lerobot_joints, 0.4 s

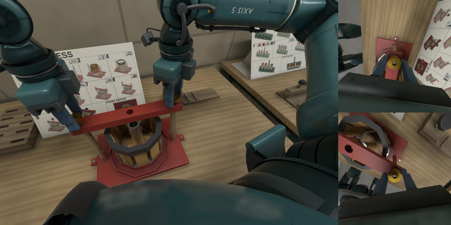R joints 111 53 -93 124 -72 94 -142, 353 -189 224, 0 0 -100, 55 -83 0, 40. L joints 119 24 -105 105 115 -82 152, 399 56 226, 0 0 -100, 97 -23 0, 41. Torso joints 356. Base. Head -28 47. Camera 99 -38 483, 60 -32 -74, -47 -88 0
{"right_j1.pos": 111.5, "right_j2.pos": 53.2, "right_j3.pos": -93.4, "right_j4.pos": 124.0, "right_j5.pos": -71.7, "right_j6.pos": 94.3, "right_j7.pos": -142.3, "right_grip.pos": 36, "left_j1.pos": 119.4, "left_j2.pos": 24.4, "left_j3.pos": -105.0, "left_j4.pos": 105.0, "left_j5.pos": 115.4, "left_j6.pos": -81.9, "left_j7.pos": 152.0, "left_grip.pos": 37, "t1.pos": 356.1, "forward.pos": 0.0, "left.pos": 0.0, "turn_left.pos": 0.0, "pan.pos": -28.3, "tilt.pos": 47.3}

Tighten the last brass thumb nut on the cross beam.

{"right_j1.pos": 112.3, "right_j2.pos": 53.2, "right_j3.pos": -94.6, "right_j4.pos": 123.8, "right_j5.pos": -71.4, "right_j6.pos": 93.6, "right_j7.pos": -124.4, "right_grip.pos": 17, "left_j1.pos": 117.8, "left_j2.pos": 24.5, "left_j3.pos": -103.4, "left_j4.pos": 104.9, "left_j5.pos": 114.2, "left_j6.pos": -83.2, "left_j7.pos": 134.0, "left_grip.pos": 17, "t1.pos": 357.0, "forward.pos": 0.1, "left.pos": 0.0, "turn_left.pos": 0.0, "pan.pos": -28.3, "tilt.pos": 47.3}
